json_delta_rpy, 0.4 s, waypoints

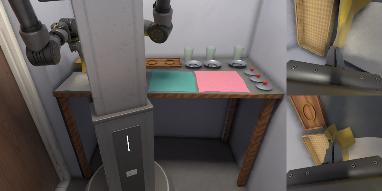R 423 -72 128, 37 -17 -91, -83 38 -41, 2. L 499 95 129, 36 -17 -92, -83 38 -40, 2. Base. Camera -692 89 511, 82 -25 -52, -32 -95 -5

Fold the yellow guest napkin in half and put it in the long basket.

{"right": {"position": {"x": 43.4, "y": 36.3, "z": -3.9}, "rotation": {"roll": 0.3, "pitch": 1.1, "yaw": 0.3}, "grip": 0.00}, "left": {"position": {"x": 44.5, "y": 37.0, "z": -3.8}, "rotation": {"roll": 0.8, "pitch": 0.6, "yaw": 0.0}, "grip": 0.05}, "base": {"forward": -0.1, "left": 0.0, "turn_left": -0.1}}
